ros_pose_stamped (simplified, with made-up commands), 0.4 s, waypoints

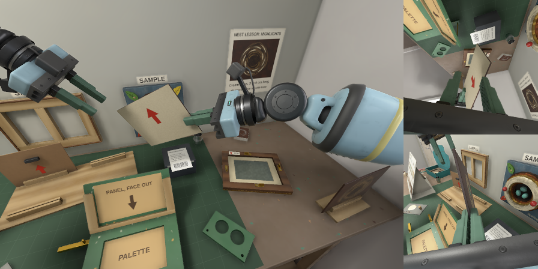R 520 119 316, 9 94 -33, 99 -4 15, 3. L 477 335 358, 27 -59 -76, 96 8 27, 34. Base. Camera 183 18 524, 79 17 -59, 21 -98 0
right_pose: {position: {x: 0.5199, y: 0.1189, z: 0.3163}, orientation: {x: -0.557, y: -0.596, z: -0.457, w: 0.354}}
right_gripper: {position: 0.0027}
left_pose: {position: {x: 0.4767, y: 0.3346, z: 0.3575}, orientation: {x: 0.667, y: 0.661, z: -0.119, w: 0.322}}
left_gripper: {position: 0.0340}
base: {forward: 0.0000, left: 0.0000, turn_left: 0.000}

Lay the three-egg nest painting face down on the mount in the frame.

right_pose: {position: {x: 0.5809, y: 0.0202, z: 0.2972}, orientation: {x: -0.781, y: -0.407, z: -0.315, w: 0.353}}
right_gripper: {position: 0.0005}
left_pose: {position: {x: 0.4724, y: 0.4407, z: 0.3480}, orientation: {x: 0.628, y: 0.739, z: -0.081, w: 0.231}}
base: {forward: -0.0001, left: -0.0001, turn_left: 0.000}
